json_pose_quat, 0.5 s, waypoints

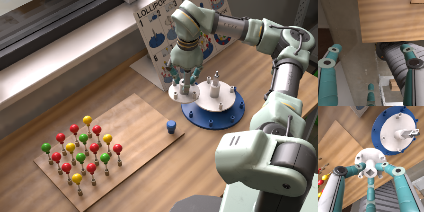R 304 -561 957, 1 0 -100, -98 18 0, 26, tips 0 -22 146, 17 10 146, -18 11 146. L 415 180 1103, 0 0 -100, 0 -100 0, 142, tips 0 82 147, 71 -41 147, -71 -41 147. Base. Camera 87 348 1887, 21 -64 -74, -95 -31 0
{"right": {"position": [0.304, -0.561, 0.957], "rotation": [0.003, -0.641, 0.768, 0.000], "gripper": 0.026, "thumb": [0.000, -0.022, 0.146], "index": [0.017, 0.010, 0.146], "middle": [-0.018, 0.011, 0.146]}, "left": {"position": [0.415, 0.180, 1.103], "rotation": [0.000, -1.000, 0.000, 0.001], "gripper": 0.142, "thumb": [0.000, 0.082, 0.147], "index": [0.071, -0.041, 0.147], "middle": [-0.071, -0.041, 0.147]}, "base": [0.000, 0.000, 0.000]}

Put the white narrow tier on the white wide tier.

{"right": {"position": [0.228, -0.670, 0.979], "rotation": [-0.002, -0.716, 0.698, 0.000], "gripper": 0.011, "thumb": [0.000, -0.006, 0.139], "index": [-0.002, -0.002, 0.135], "middle": [0.000, -0.002, 0.136]}, "left": {"position": [0.414, 0.180, 1.103]}}
